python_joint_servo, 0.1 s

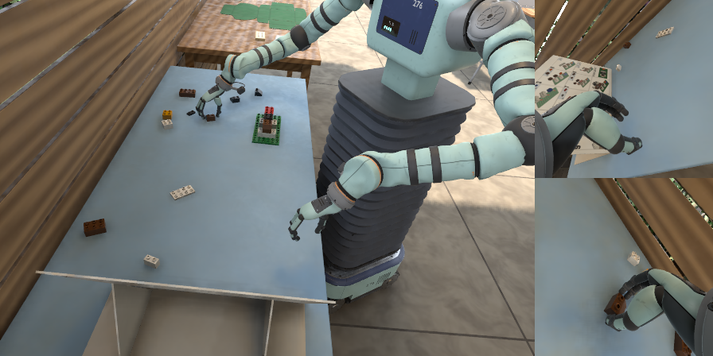R joints 17 39 -19 78 40 -55 42, 506 -376 760, 0 0 -100, 99 -14 0, 39, tips 13 13 105, 18 65 106, 3 65 105. L joints 44 64 -67 93 51 -43 62, 511 300 831, 0 0 -100, -99 17 0, 41, tips 12 -12 104, 18 -66 105, 3 -66 106. Torso joints 310. Base. Camera 885 720 1448, -39 -66 -65, -89 45 9
right.servo_j([0.293, 0.679, -0.334, 1.367, 0.698, -0.954, 0.728])
right.gripper.move(0.039)
right.move_thumb(0.013, 0.013, 0.105)
right.move_index(0.018, 0.065, 0.106)
right.move_middle(0.003, 0.065, 0.105)
left.servo_j([0.767, 1.110, -1.161, 1.630, 0.882, -0.750, 1.078])
left.gripper.move(0.041)
left.move_thumb(0.012, -0.012, 0.104)
left.move_index(0.018, -0.066, 0.105)
left.move_middle(0.003, -0.066, 0.106)
torso.move(0.310)
base.move(0.000, 0.000, 0.000)

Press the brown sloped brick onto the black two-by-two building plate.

right.servo_j([0.294, 0.677, -0.335, 1.362, 0.695, -0.950, 0.726])
right.gripper.move(0.031)
right.move_thumb(0.013, 0.018, 0.105)
right.move_index(0.018, 0.061, 0.106)
right.move_middle(0.003, 0.060, 0.105)
left.move_index(0.017, -0.066, 0.105)
